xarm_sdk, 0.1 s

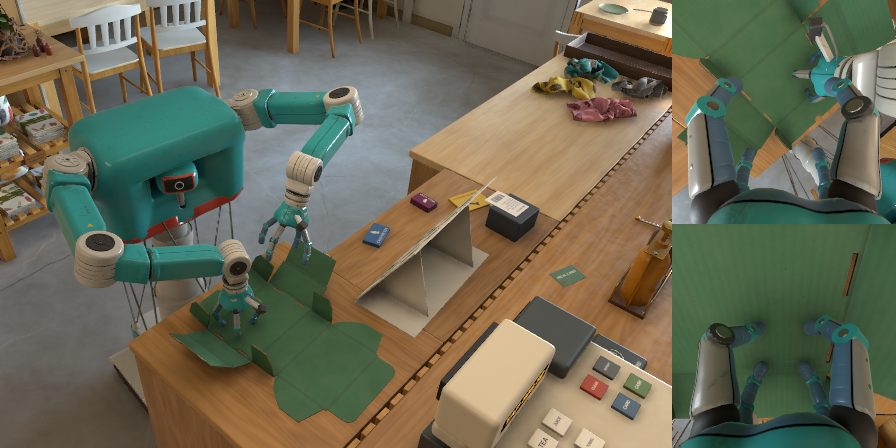R 470 -85 814, 1 -1 -100, -59 -81 0, 56, tips 0 -35 122, 38 0 122, 0 35 122, -35 0 122. L 484 51 991, 7 -36 -93, 28 -89 36, 111, tips 0 62 124, 62 0 124, 0 -63 123, -63 0 124. Base. Camera 1348 -644 1973, -55 55 -63, 68 73 5
right.set_servo_cartesian([470.4, -84.9, 814.2, 180.0, -0.6, -35.9])
right.set_gripper_position(380)
right.move_thumb(0.0, -35.2, 122.3)
right.move_index(37.6, 0.0, 122.5)
right.move_middle(0.0, 34.6, 122.1)
right.move_ring(-35.2, 0.0, 121.7)
left.set_servo_cartesian([484.2, 50.7, 990.8, 158.8, 2.1, 16.5])
left.set_gripper_position(747)
left.move_thumb(0.0, 61.7, 123.6)
left.move_index(62.1, 0.0, 123.6)
left.move_middle(0.0, -62.5, 123.5)
left.move_ring(-62.7, 0.0, 123.8)
base.move(0.0, 0.0, 0.0)

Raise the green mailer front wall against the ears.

right.set_servo_cartesian([468.9, -84.8, 800.8, 179.5, -0.1, -35.6])
right.set_gripper_position(402)
right.move_thumb(0.0, -36.7, 122.9)
right.move_index(36.3, 0.0, 123.4)
right.move_middle(0.0, 36.7, 123.0)
right.move_ring(-36.9, 0.0, 123.0)
left.set_servo_cartesian([493.5, 57.6, 984.4, 163.1, 3.9, 26.7])
left.set_gripper_position(656)
left.move_thumb(0.0, 56.0, 123.1)
left.move_index(52.0, 0.0, 123.1)
left.move_middle(0.0, -51.9, 123.0)
left.move_ring(-52.6, 0.0, 123.3)
base.move(-0.1, 0.0, 0.0)
